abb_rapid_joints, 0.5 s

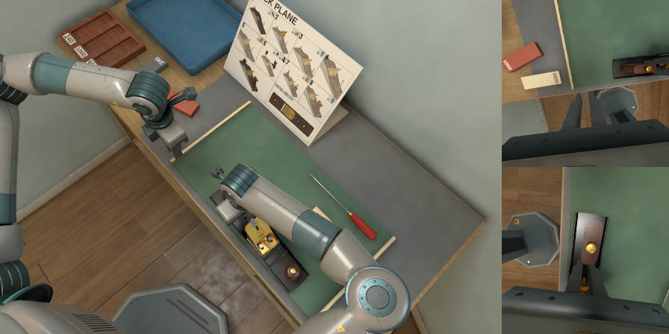R joints 104 23 -103 111 -81 79 11, 531 -51 42, 0 0 -100, 96 -28 0, 14. L joints 112 40 -96 110 -72 92 56, 548 185 162, 0 0 -100, -24 -97 0, 17. Torso joints 621. Base. Camera 324 -221 1012, 33 23 -92, 57 -82 0
T_ROB_R: MoveAbsJ [103.6,23.2,-102.9,110.9,-81.1,78.8,11.4], vmax, fine, tool0;
T_ROB_R: g_MoveTo 13.8;
T_ROB_L: MoveAbsJ [111.9,39.8,-96.4,109.9,-71.8,91.6,55.7], vmax, fine, tool0;
T_ROB_L: g_MoveTo 17.0;
Set_torso [620.5];
Set_base [0.0,0.0,0.0];

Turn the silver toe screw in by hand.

T_ROB_R: MoveAbsJ [103.6,22.6,-102.7,111.4,-81.2,78.7,12.5], vmax, fine, tool0;
T_ROB_L: MoveAbsJ [112.0,39.8,-96.3,110.0,-71.8,91.6,55.7], vmax, fine, tool0;
Set_base [0.0,-0.1,0.0];
